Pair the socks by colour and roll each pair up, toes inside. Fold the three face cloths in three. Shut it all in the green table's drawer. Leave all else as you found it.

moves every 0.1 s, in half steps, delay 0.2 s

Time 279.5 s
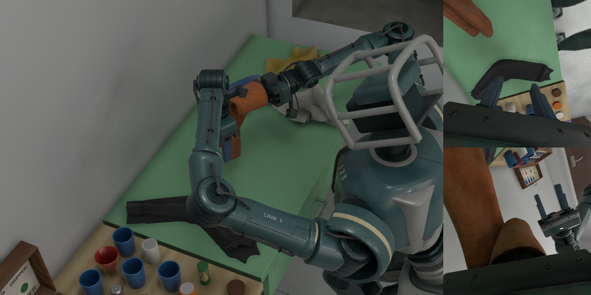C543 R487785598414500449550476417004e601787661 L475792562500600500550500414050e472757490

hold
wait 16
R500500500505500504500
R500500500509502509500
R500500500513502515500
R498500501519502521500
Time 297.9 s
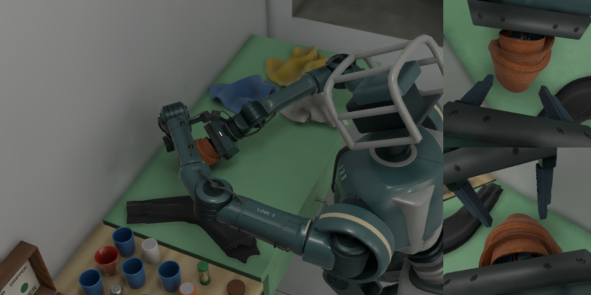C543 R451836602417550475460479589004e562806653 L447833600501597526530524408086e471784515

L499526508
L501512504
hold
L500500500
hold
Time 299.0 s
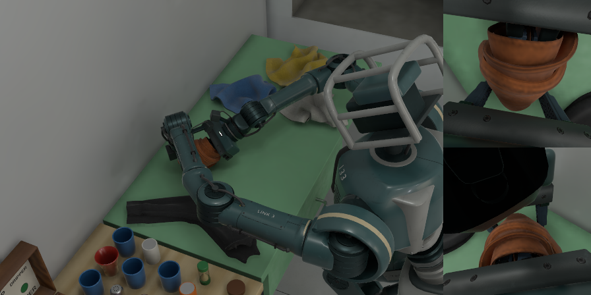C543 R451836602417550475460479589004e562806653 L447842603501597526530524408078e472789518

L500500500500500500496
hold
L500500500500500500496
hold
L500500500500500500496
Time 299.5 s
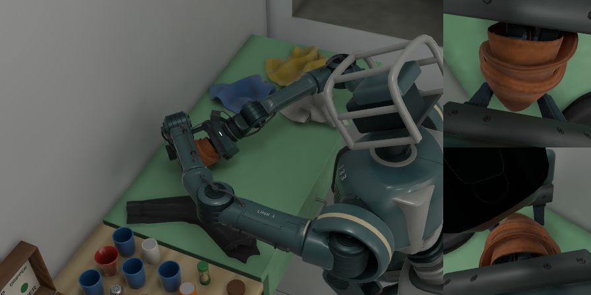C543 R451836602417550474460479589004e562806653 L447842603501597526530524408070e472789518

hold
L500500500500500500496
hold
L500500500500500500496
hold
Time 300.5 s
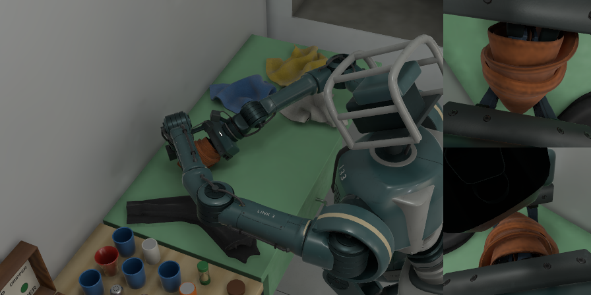C543 R451836602417550474460479589004e562806653 L447842603501597526530524408050e472789518

hold
L500500500500500500496
hold
R500500503 L499500498500500500496
hold
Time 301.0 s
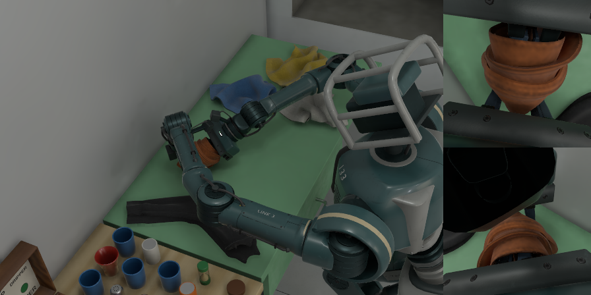C543 R451836601417550474460479589004e562806653 L447842603501597526530524408040e472789518

L502500499500500500496
L502500499
L502500499500500500496
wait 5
R500500503500500500510
R500500503500500500508
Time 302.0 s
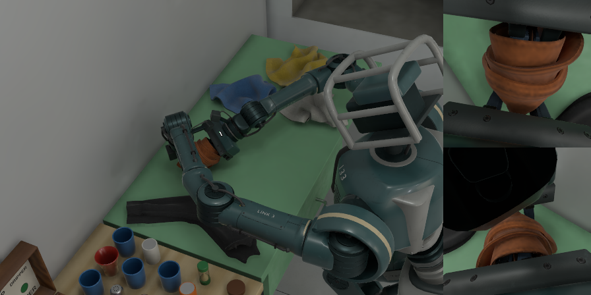C543 R451836601417550474459479589004e562805653 L447842603500597526531524408037e472789518

hold
hold
hold
L502500499
hold
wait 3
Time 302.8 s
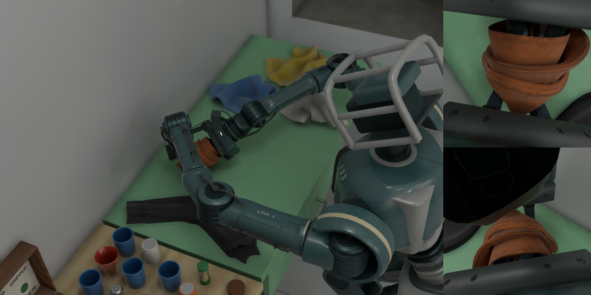C543 R451836601418550473459479589008e562805653 L446842603500597526531524408037e472789518

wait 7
R498498504
R502496506
R505494507
R509492509 L502502499499500498496
R510490507 L502502499499500498506
R511490505 L503502500500502500506
R512492504 L500500500501500502506
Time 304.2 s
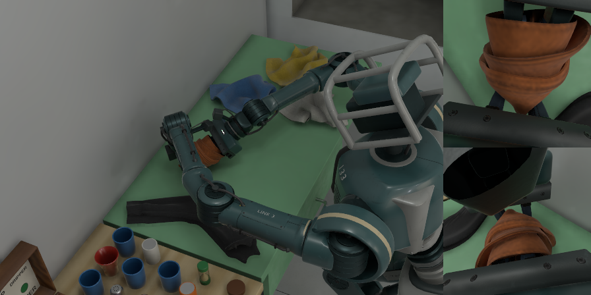C543 R453835602418550474459479589011e563805654 L446842603501597525531524408031e472789518

R513492505 L500500500500500500506
R512492504 L500498500500500500506
R512492504 L500500500500500500506
R510494503 L500500500500500500506
R506496501 L500500500500500500506
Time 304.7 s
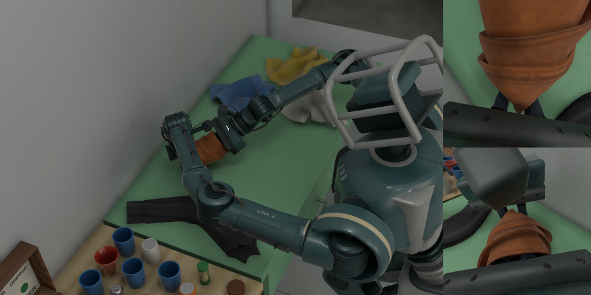C543 R456833603417550474459479589012e567804655 L447842603501597526530524408020e472789518

L500500500500500500506
L500500500500500500506
L500500500500500500506
L500500500500500500506
L500500500500500500506
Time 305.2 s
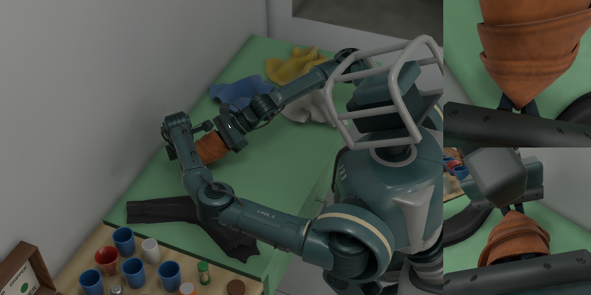C543 R458832604417550474459479589012e568803656 L447842603501597526530524408011e472789518

L500500500500500500506
L500500500500500500506
L500500500500500500506
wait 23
R500500500500500500512
hold
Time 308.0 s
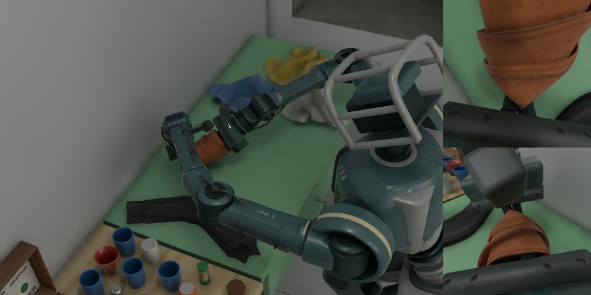C543 R458832604417550474459479589012e568803656 L447842603501597526530524408005e472789518

R497502500
R493504497
R493504497
R493504497
R493504497
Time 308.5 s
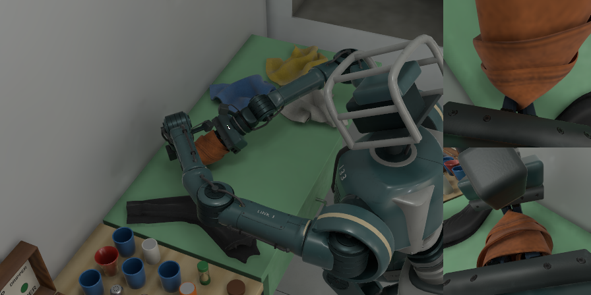C543 R457833603417550474459479589021e567803656 L447842603501597526530524408005e472789518

R493504497
hold
L500500500500500500506
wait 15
R499502498496504498490
R499502498490508497500
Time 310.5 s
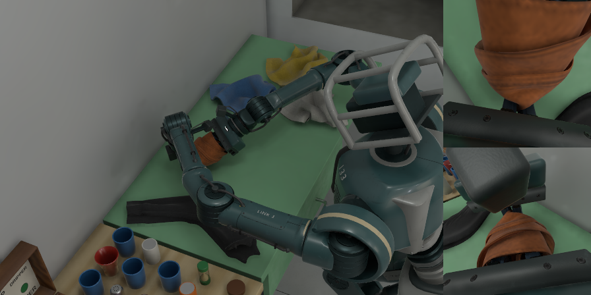C543 R455833603417550474459479589021e566804655 L447842603501597526530524408005e472789518

R500500500484510494500
R500500500477514492500
R500500500473516492500
R500500500473518492500
R500500500471518491500
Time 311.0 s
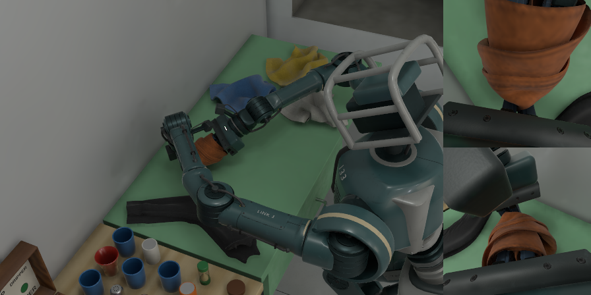C543 R455833603418551475466492594011e566806655 L447842603501597526530524408005e472789518

R500500500471516491500
R500500500473516492500
R500500500475516493500
R499500498481512494500
R500500500487508495500
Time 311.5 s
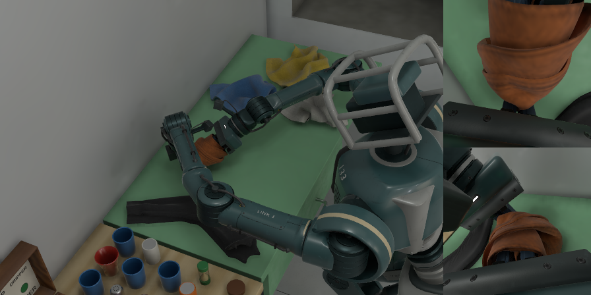C543 R455834603417550474482520596011e566810654 L447842603501597526530524408005e472789518

hold
hold
hold
hold
hold
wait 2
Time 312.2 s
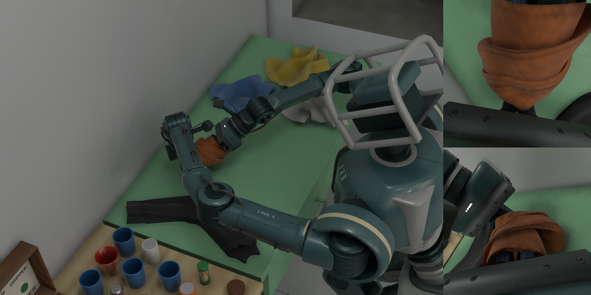C543 R455833603418550474489531595011e566811654 L447842603501597526531524408005e472789518

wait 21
R501498502
R504498502
R507494503
R511494502
R512492504
R512492504
R511492505
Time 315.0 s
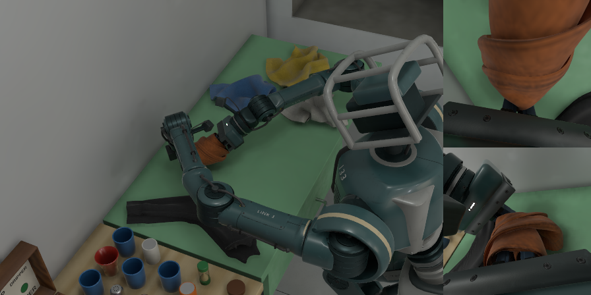C543 R457832603417550474489531595011e568811654 L447842603501597526530524408005e472789518

R511494505
R510494503
R507496503
R503498500
hold
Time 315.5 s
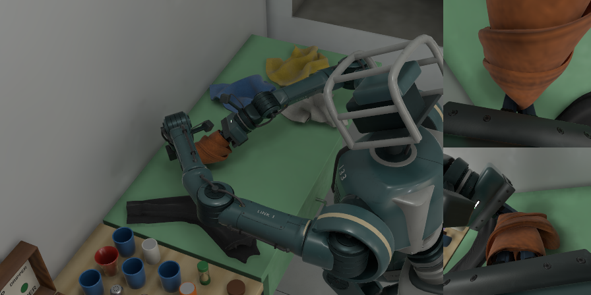C543 R460830605417550474489530595011e570809656 L447842603501597526530524408005e472789518

hold
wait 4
R500500500494504499513
R500500500490506497500
R500500500487508495500
R500500500484510494500
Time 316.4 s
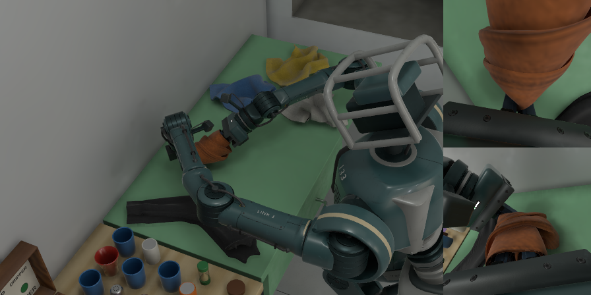C543 R460830605417550475491533594018e571810656 L447842603501597526530524408005e472789518

R500500500482512496500
R500500500482510496500
R500500500485508496500
R500500500489508495500
R500500500494504499500
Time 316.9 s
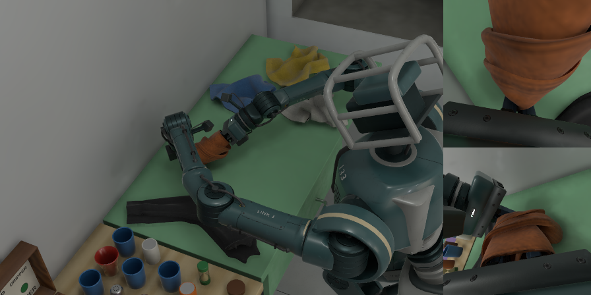C543 R460830605417550474501548588023e571811655 L447842603501597526530524408005e472789518

hold
R501500502500500500500
hold
hold
R503498500
R506496501
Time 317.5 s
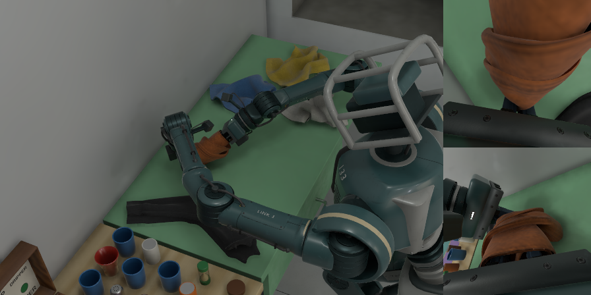C543 R460830605417550474504551586024e571812655 L447842603501597526530524408005e472789518

R508494501
R510494503
R511494505
R511494505
R510494503
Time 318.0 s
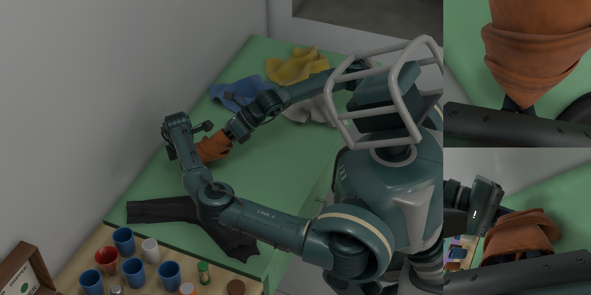C543 R462829605417550475504551586024e572812656 L447842603501597526530524408005e472789518

R506496501
R503498500
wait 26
R500500500500500500490
R499502498500500500490
R496504498500500500490
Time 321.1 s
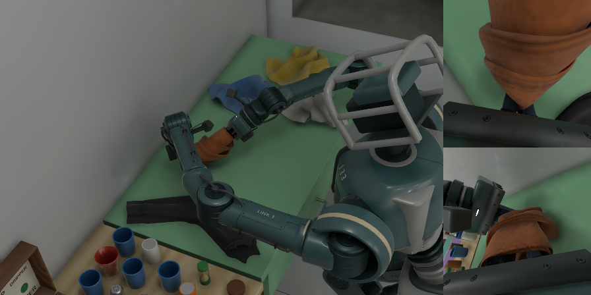C543 R464828606417550475504551586024e574811657 L447842603501597526530524408005e472789518

R493504497
R490506497
R488508496
R488508496
R485508496
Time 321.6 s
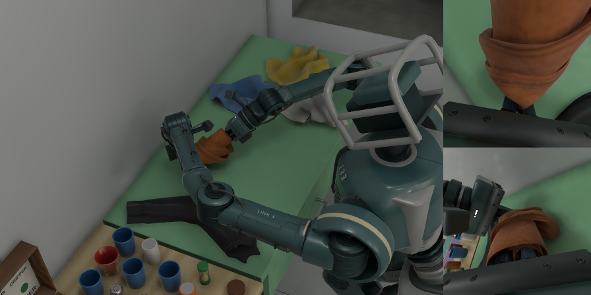C543 R462829605417550474504551586013e573811656 L447842603501597526530524408005e472789518

R484510494
R483512493
R484510494
R485508496
R489506498
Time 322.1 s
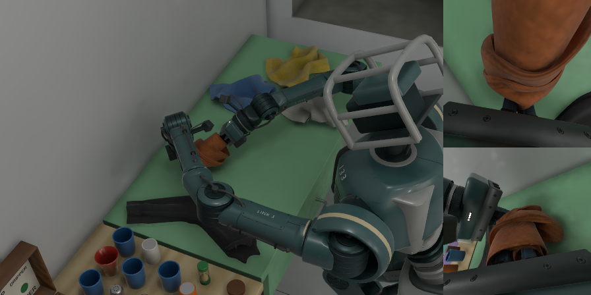C543 R458832604417550474504551586013e569813654 L447842603501597525530524408005e472789518

R492504496503498500500
R493504497506496501500
R494502499507496503500
R497502500507496503500
R497502500507496503500
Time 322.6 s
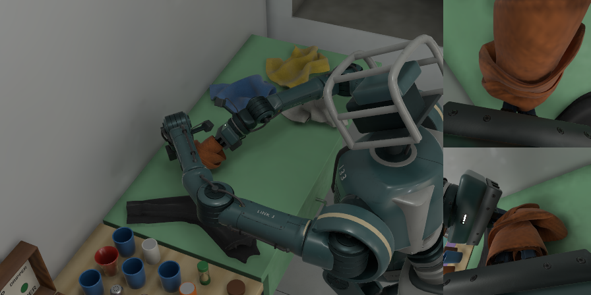C543 R455833603417550474503549587012e566814653 L447842603501597526530524408005e472789518

R496504498508496501500
R496502498508496501500
R496502498507496503500
R496502498507496503500
R496502498507494503500
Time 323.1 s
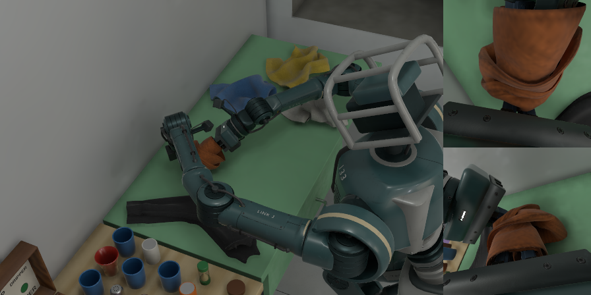C543 R455834603417550475498543590012e566813653 L447842603501597526530524408005e472789518

R496502498507494503500
R497502500507496503500
R497500500508496501500
R497500500508496501500
R497502500507496503500
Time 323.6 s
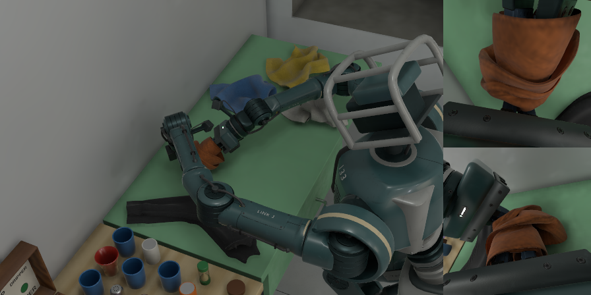C543 R454835602417550474493537593012e565813653 L447842603501597526530524408005e472789518

R497502500507496503500
R497502500507496503500
R497502500507496503500
R497502500508496501500
R497500500508496501500
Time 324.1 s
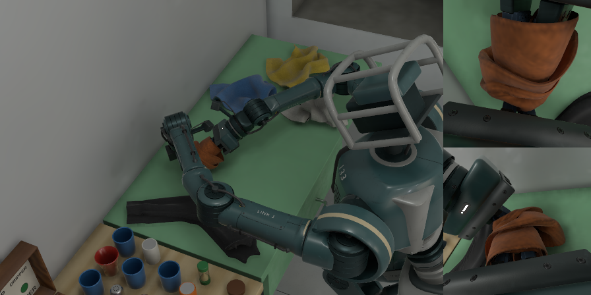C543 R453835602417550475489530595012e565812653 L447842603501597526530524408005e472789518

R499500498507496503500
R499500498507496503500
R499500498507496503500
R497502500506496501500
R499502498506496501500
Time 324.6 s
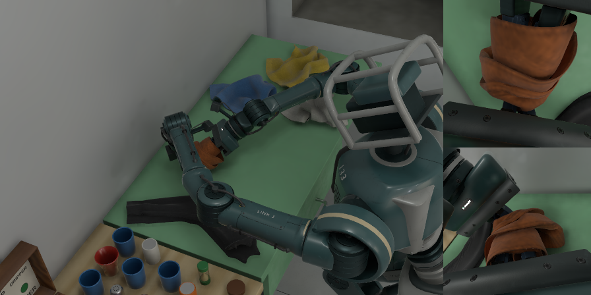C543 R453835602417550475485523596012e564811653 L447842603501597526530524408005e472789518

R499500498504496502500
R500500500504498502500
R500500500503498500500
R499500498503498500500
hold
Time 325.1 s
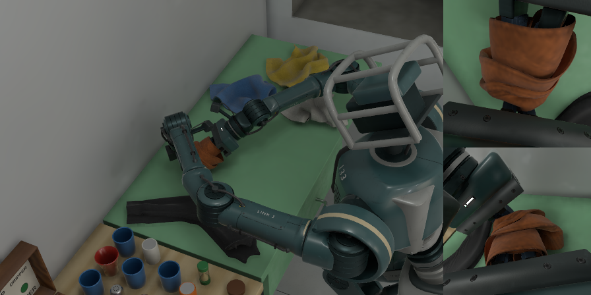C543 R453835602417550475481518597012e564810653 L447842603501597526530524408005e472789518

hold
hold
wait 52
L500500500500500500540
L500500500500500500540
L500500500500500500540
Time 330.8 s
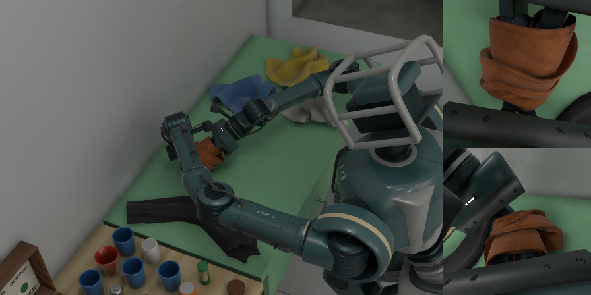C543 R453835602417550475480516597012e564810653 L447842603501597526530524408006e472789518

L500500500500500500540
L500500500500500500540
L500500500500500500533
hold
hold
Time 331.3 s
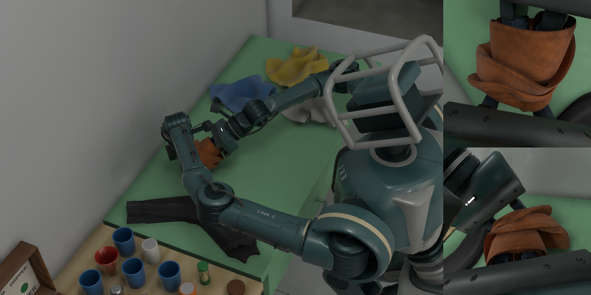C543 R453835602417550475480516597013e564810653 L447842603501597526530524408050e472790518

hold
hold
hold
hold
hold
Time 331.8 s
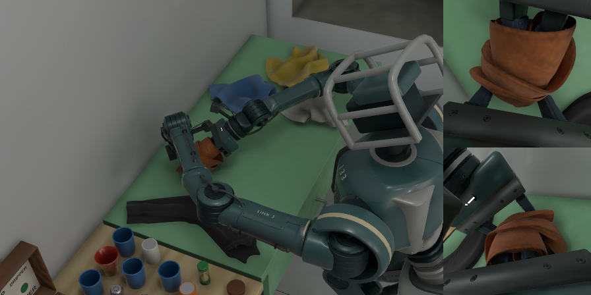C543 R453835602417550475480516597013e564810653 L447842603501597526530524408070e472790518

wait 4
L500498500500500500540
L499496498
L499492498
L498490497
L498486497
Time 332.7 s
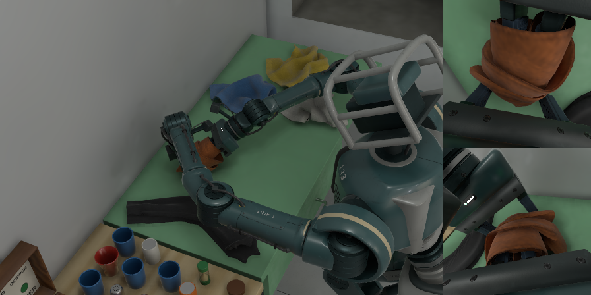C543 R453835602417550475480516597013e564810653 L447842603501597526530524408081e472789518

L497482495
L497476495
L497474492
L496472491e498478494
L496468491
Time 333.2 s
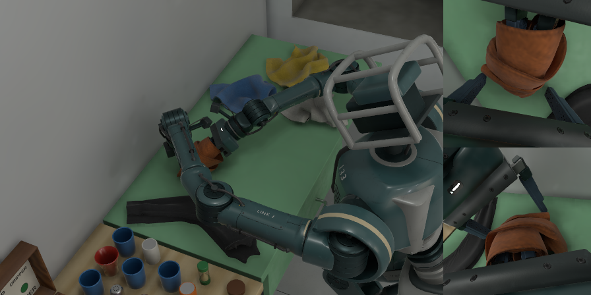C543 R453835602417550475480516597013e564810653 L446837601501597526530524408110e471787517

L494466492
L494468492
L494470492
L496474491
L496480491
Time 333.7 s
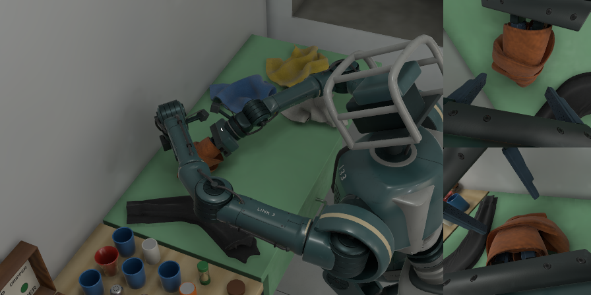C543 R453835602417550475480516597013e564810653 L445829599501597526530524408110e471782515

L495488493499498498500
R500500500503498500500 L498494494498490494500
R501500502506496501500 L501498494498482487500
R501500502507496503500 L501500494497478482500
R500500500507496503500 L502500496495474479500
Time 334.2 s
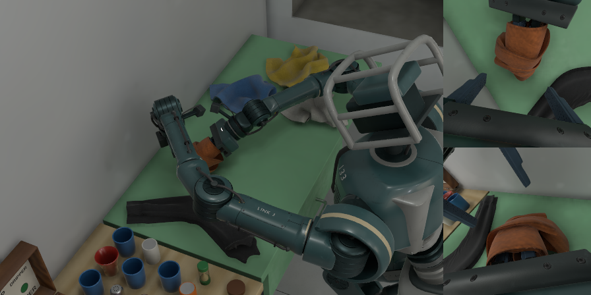C543 R453835602417550474480516597013e564810653 L444824597502597525534523409110e471780514

R499502498507496503500 L502500496495472479500
R500500500507496503500 L504500495495472479500
R500500500507496503500 L504500495497472478500
R500498500508496501500 L504500495497472478500
R500500500508496501500 L504500495495472479500
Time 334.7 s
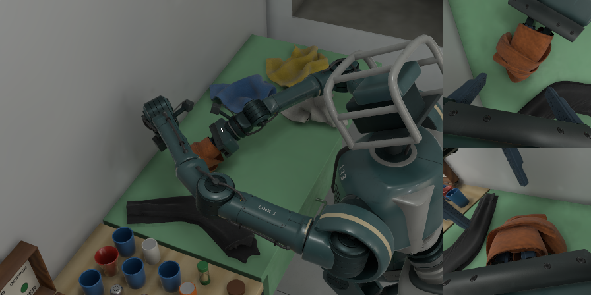C543 R453835602417550475476509597013e564809653 L444824595515596523558511419110e472782518

R500500500507496503500 L502498496495474479500
R500500500507496503500 L503498498495474479500
R500500500507494503500 L504500495495472479500
R500500500507494503500 L505498497497472478500
R500500500507496503500 L505498497497472478500
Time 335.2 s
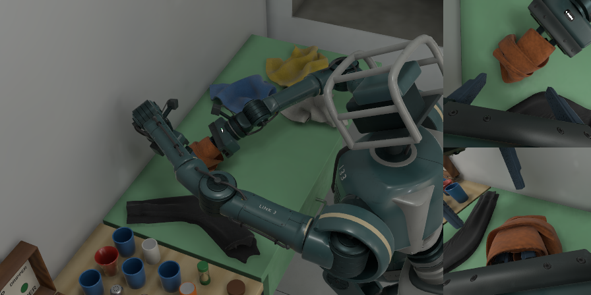C543 R453835602417550475472501596013e564808653 L445824594528593525578493438110e474784521

R500500500508496501500 L505500497495472479500
R500500500508496501500 L503498498496472481500e495498489
R500500500507496503500 L503498498496472481500
R500500500506496501500 L505498497495474479500
R500500500506496501500 L505500497497474478500
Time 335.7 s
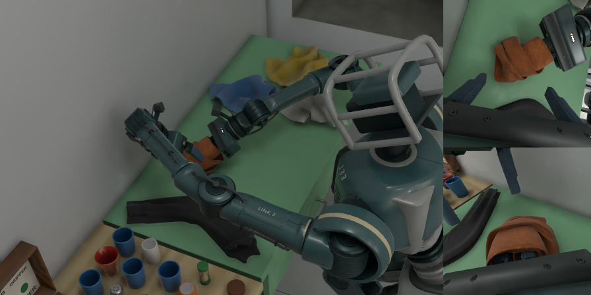C543 R453835602417550475468494594013e564807654 L446824593539587531588474461110e473785519

R500500500507496503500 L505498497497472478500
R500500500507496503500 L506498498497472478500
R500498500507496503500 L506498501495474479500
R500500500507496503500 L504498499496474481500
R500500500507496503500 L504498499497476482500
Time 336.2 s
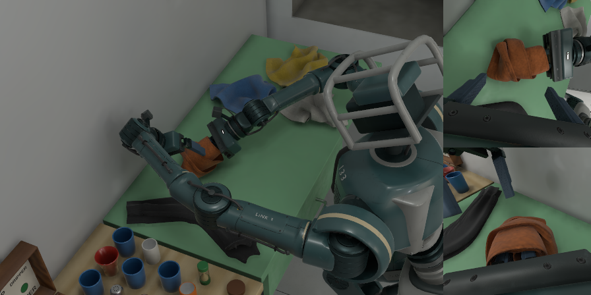C543 R453835602417550475464488592013e564806654 L448823593547579539588455486110e470788515

R500500500506496501500 L503500498497478482500
R500500500506496501500 L504500499497482485500
L503498500496484488500
R500500500503498500500 L503498500497486490500
R500500500503498500500 L502500499499490491500
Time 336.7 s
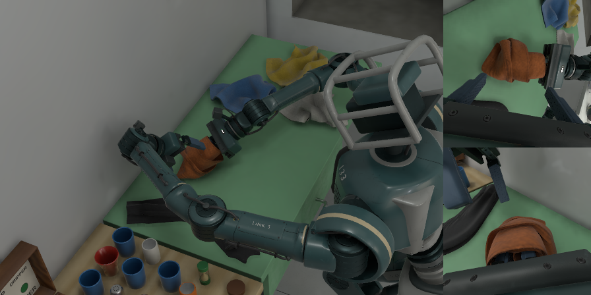C543 R453835602417550474461481590013e563805654 L449823592551573547580440506110e467791509

L502500499500492493500
R500498500501500502500 L501500502499494496500
L500500500
R500500500
hold
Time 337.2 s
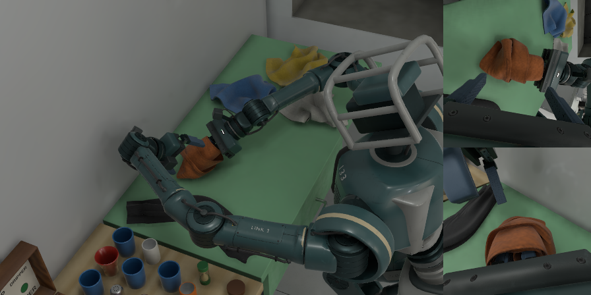C543 R453835602417550474460479589013e563805654 L449822592551569550574434515110e466792506

hold
R500500500500500500494 L500496497500500500460
R500500500502500499494 L500492493500500500460
R500500500502500499494 L501484484500500500460
L501476477500500500460
L501466467500500500460
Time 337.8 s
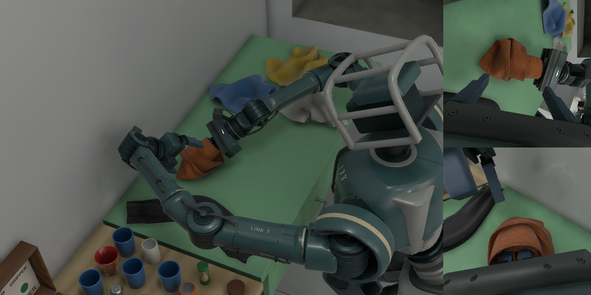C543 R453835602417550475460479589005e563805654 L449821591551570550574434515096e466792505

L501460460500500500460
L501452453500500500467e492476454
L504448450e494474453
L506454457499498498500e495478459
L507462468497498495500
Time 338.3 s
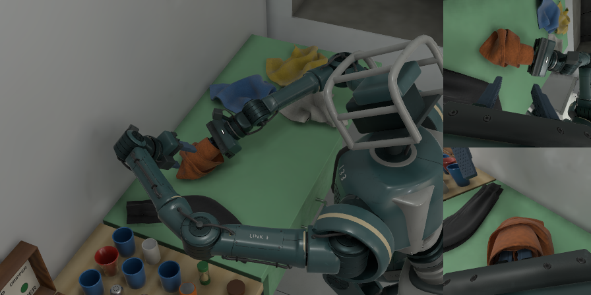C543 R453835602417550475460479589005e563805654 L450810581551570550574435515051e464788494

L508472480489492488500
L509478489483486483500
L510484493478482479500
L509484496479482478500
L509484496479484478500
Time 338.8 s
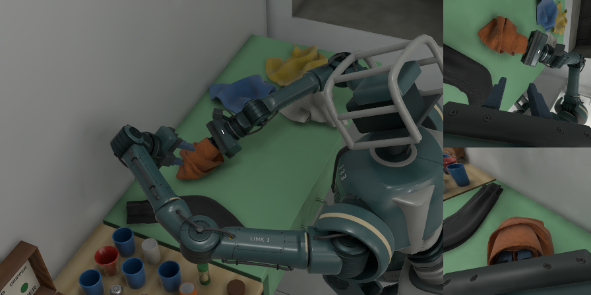C543 R453835602417550475460479589005e563805654 L452802574554569548566430528040e464783488

L508486494478482479500
L508486494478482479500
L508486494479482478500
L509486496479482478500e500488507
L509488496478484479500e503486508
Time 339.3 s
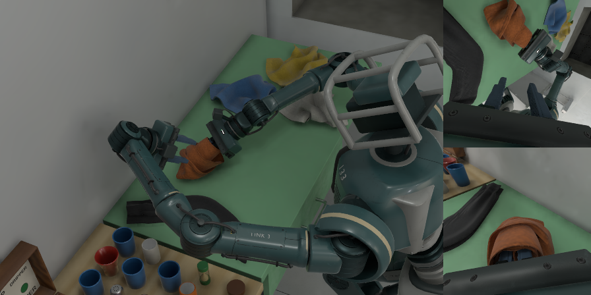C543 R453835602417550475460479589005e563805654 L454797572560567544543427552040e464781490

L509488496478484479500
L507490495479482478500
L505490497479482478500
L505490497478482479500
L506490498478482479500
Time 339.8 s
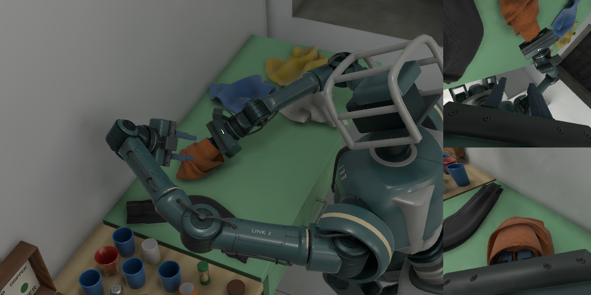C543 R453835602417551475460479589005e563805654 L456794571567562541518433572040e465779492

L506490498479482478500
L506492498479482478500
L505492497478482479500
L503492498478482479500e498510501
L504492499479482478500e497516500
